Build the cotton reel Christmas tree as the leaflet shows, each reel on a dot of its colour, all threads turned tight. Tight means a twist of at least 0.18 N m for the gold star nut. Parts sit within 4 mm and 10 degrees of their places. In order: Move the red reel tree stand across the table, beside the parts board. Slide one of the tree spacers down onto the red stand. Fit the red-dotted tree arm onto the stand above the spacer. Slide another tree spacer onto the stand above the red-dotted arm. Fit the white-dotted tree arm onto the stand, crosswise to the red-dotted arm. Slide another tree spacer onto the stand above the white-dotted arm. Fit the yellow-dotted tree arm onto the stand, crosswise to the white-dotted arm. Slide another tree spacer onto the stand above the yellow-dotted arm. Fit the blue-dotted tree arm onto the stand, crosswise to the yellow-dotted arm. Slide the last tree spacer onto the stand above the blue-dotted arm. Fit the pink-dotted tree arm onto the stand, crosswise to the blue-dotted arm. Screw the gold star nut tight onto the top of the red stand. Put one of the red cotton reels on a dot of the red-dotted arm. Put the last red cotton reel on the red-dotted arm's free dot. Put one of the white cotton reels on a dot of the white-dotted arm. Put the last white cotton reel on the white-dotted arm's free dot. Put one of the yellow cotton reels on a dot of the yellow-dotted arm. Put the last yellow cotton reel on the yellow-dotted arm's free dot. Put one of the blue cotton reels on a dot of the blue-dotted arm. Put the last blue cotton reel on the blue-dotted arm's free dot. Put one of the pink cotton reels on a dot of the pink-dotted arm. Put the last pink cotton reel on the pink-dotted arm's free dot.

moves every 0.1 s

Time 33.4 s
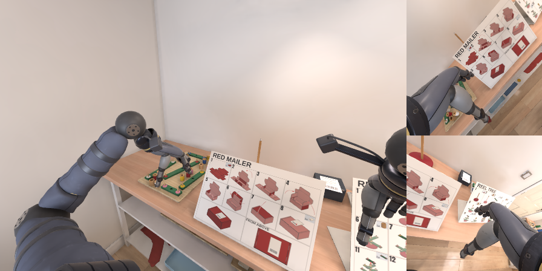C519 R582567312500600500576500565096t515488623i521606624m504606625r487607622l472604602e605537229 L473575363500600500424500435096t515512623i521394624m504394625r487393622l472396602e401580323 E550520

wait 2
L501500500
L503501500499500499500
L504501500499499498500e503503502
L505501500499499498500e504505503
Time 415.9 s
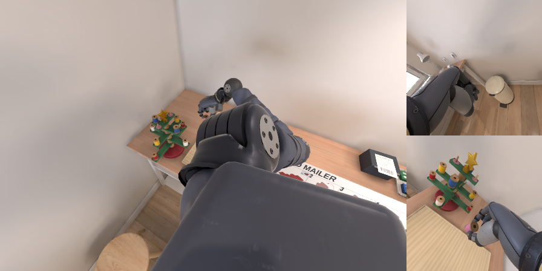C551 R499641391500600500408500539010t515530624i515566625m507545563r490543555l478542550e565603321 L397665159475597496596526512000t521456580i518452625m506457574r490460566l478461560e446569107 E429552

R447475502500502501500
R447475502
R447475502500502500500
R449476502
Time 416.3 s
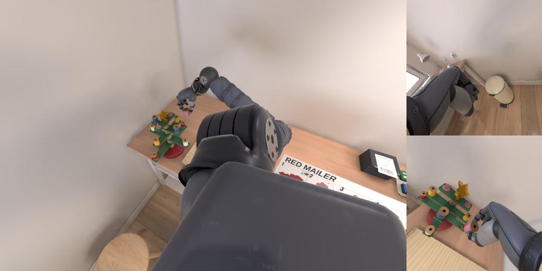C551 R473628392500600500409500542010t515530624i515566625m507545563r490543555l478542550e555601336 L397665159475597496596526512000t521456580i518452625m506457574r490460566l478461560e446569107 E429552

R452479502500501501500
R463485501500501501500
R476492501
R488497500
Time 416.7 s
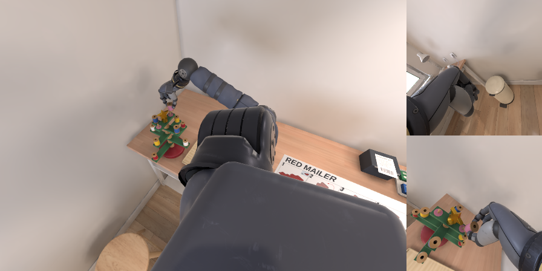C551 R457622392500600500410500543010t515530624i515566625m507545563r490543555l478542550e546596347 L397666159475597496596525511000t521456580i518452625m506457574r490460566l478461560e446569107 E429552

hold
hold
hold
hold
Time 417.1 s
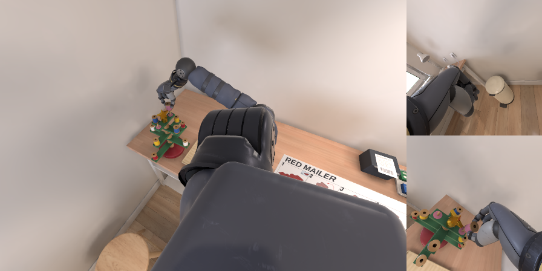C551 R455621392500600500410500543010t515530624i515566625m507545563r490543555l478542550e545596348 L397665159475597496596526511000t521456580i518452625m506457574r490460566l478461560e446569107 E429552

hold
hold
R500501499
R501503498
R501504497
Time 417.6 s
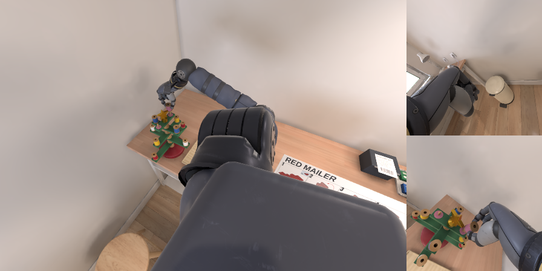C551 R455622392500600500410500543010t515530624i515566625m507545563r490543555l478542550e545597347 L397665159475597496596526511000t521456580i518452625m506457574r490460566l478461560e446569107 E429552

R500504498
R500505499
R500506500
R500506500
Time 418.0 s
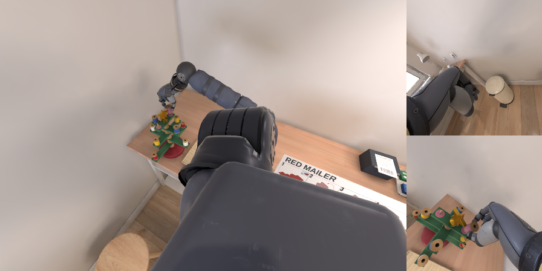C551 R455625391500600500410500543010t515530624i515566625m507545563r490543555l478542550e545598346 L397665159475597496596526512000t521456580i518452625m506457574r490460566l478461560e446569107 E429552

R500505500
R500505499
R500506499
R500506500
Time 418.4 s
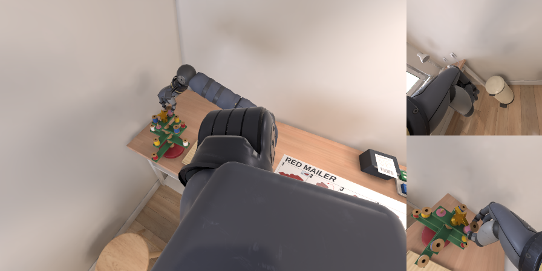C551 R455627391500600500410500543010t515530624i515566625m507545563r490543555l478542550e545598345 L397665159475597496596526511000t521456580i518452625m506457574r490460566l478461560e446569107 E429552

R500505500
R500505500
R500504500
R500502500
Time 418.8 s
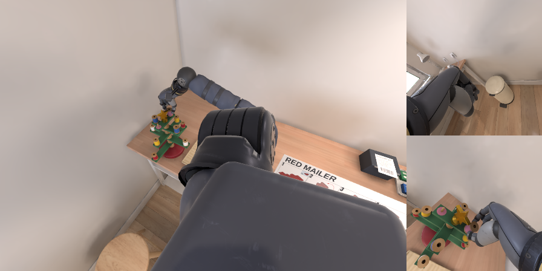C551 R455629391500600500410500543010t515530624i515566625m507545563r490543555l478542550e545599345 L397665159475597496596526511000t521456580i518452625m506457574r490460566l478461560e446569107 E429552

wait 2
Rt501509498i501490498
Rt501504499i501496499
Rt500499500i500501500
Rt500498500i500502500
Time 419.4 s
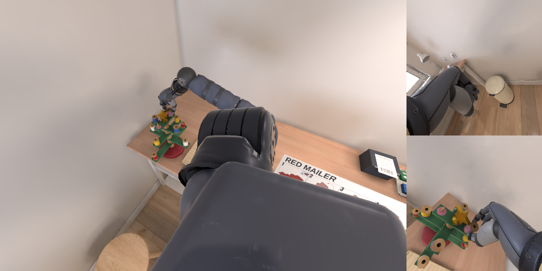C551 R455629391500600500410500543012t515529624i515567625m507545562r490543555l478542550e545599345 L397665159475597496596526512000t521456580i518452625m506457574r490460566l478461560e446569107 E429552

Rt500497500i500503500
Rt500496500i500504500
Rt500494500i500504500m500499504r500498504l500498503
Rm500498507r500499503l500499503
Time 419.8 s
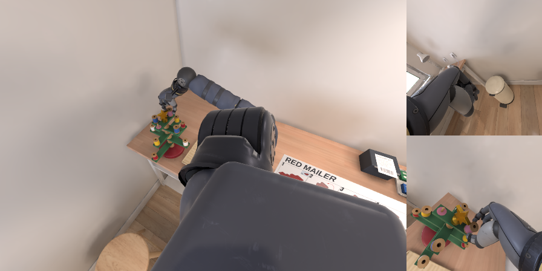C551 R455629391500600500410500543019t515524624i515571625m507545565r490542557l478541552e545599345 L397665159475597496596526511000t521456580i518452625m506457574r490460566l478461560e446569107 E429552

Rm500499508r500498507l501498506
Rt500498500m500499507r500499504l501499503
R500499500l501498503
R500494500r500500502l501499503
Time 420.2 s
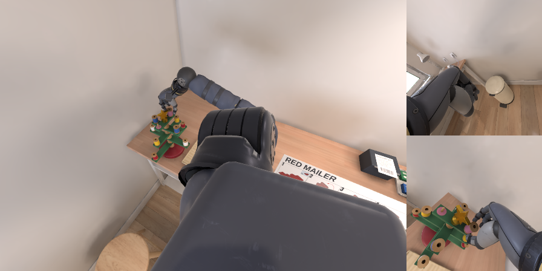C551 R455629391500600500410500543021t515522624i515572625m507543573r490541562l479539556e545599345 L397665159475597496596526512000t521456580i518452625m506457574r490460566l478461560e446569107 E429552

R500488500m499500502
R503485499500501500500r500500502
R506485498r500500502l500500501
R519488495501503499500l500500501
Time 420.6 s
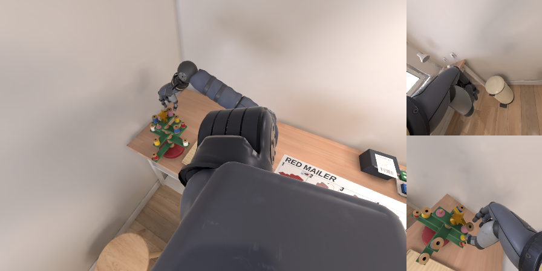C551 R458622391500600501410499544021t515521624i515572625m506543574r490541565l479539559e546598346 L397666159475597496596526512000t521456580i518452625m506457574r490460566l478461560e446569107 E429552

R534492491503505498500r500500502
R547497488505507497500
R555502486506508496500
R557508485506508495500
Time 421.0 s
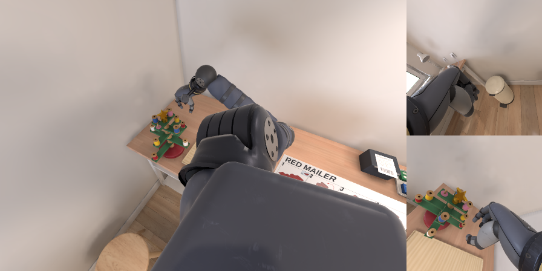C551 R479622386505600508416499554021t515521624i515572625m506543574r490541566l479539559e558601332 L397665159475597496596526512000t521456580i518452625m506457574r490460566l478461560e446569107 E429552

R556513485506509495500
R554520486506509495500
R552526486505509495500
R548533487505509495500
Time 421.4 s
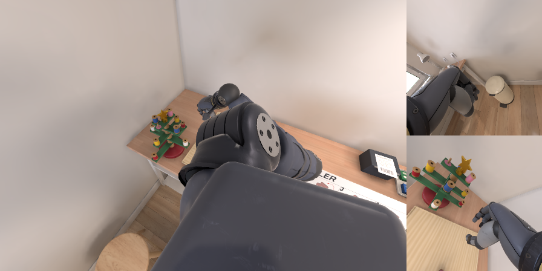C551 R503631380513598516424500565021t515521624i515572625m506543574r490541566l479539559e570604307 L397665159475597496596526512000t521456580i518452625m506457574r490460566l478461560e446569107 E429552

R544538487505508495500
R540543488505508495500
R536546489504508495500
R534548490504508494500
